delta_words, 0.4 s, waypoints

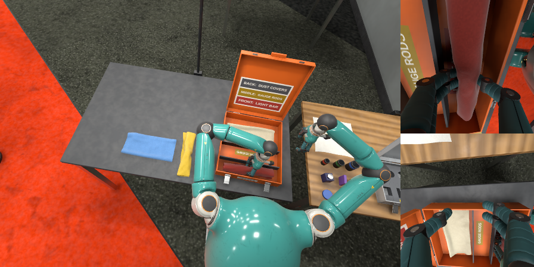R 566 946 453, 2 100 7, -17 8 -98, 55, tips 0 -37 145, 12 36 147, -12 36 146. L 318 1076 344, -16 98 -12, -19 -15 -97, 24, tips 0 22 146, 12 -20 147, -12 -20 147. Base. Camera 1124, 4 89 46, 100 -5 0

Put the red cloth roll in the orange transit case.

R open 1t500500500i500500500m500500500 L down 3 near 1 tipleft 1 close 15t500480492i500516494m500516495 B500500500
